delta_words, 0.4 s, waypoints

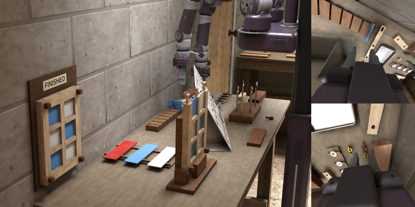R 247 645 2564, 1 100 0, -93 1 37, 30. L 134 539 2283, 0 100 -1, 17 1 99, 40. Base. Camera 710, 0 27 96, 100 -1 0

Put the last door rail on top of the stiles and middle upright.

R away 1 tipaway 0 L right 55 down 95 away 47 tipaway 1 cw 10 B500500500
